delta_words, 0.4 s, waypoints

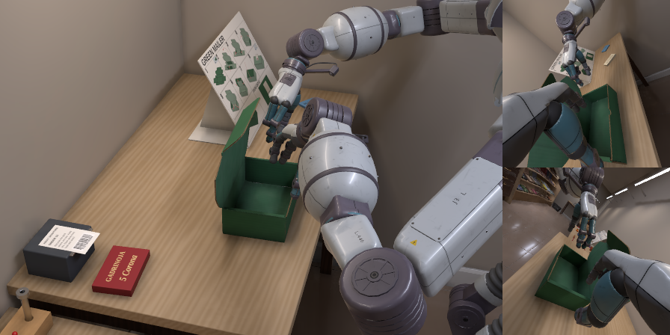R 73 886 1539, -24 95 -18, -38 -26 -89, 38, tips 21 18 153, 21 98 155, 9 54 93. L 93 861 1302, -26 97 2, 24 8 -97, 112, tips 21 8 153, 30 -124 155, 6 -123 154. Base. Camera 1028, 0 54 84, 100 -1 0

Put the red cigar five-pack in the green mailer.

R right 0 tipaway 0 open 1t500500500i500500500m500500500 L left 73 down 4 near 111 tipaway 3 ccw 25 tipright 4 open 5t500503500i500497500m500497500 B500500500
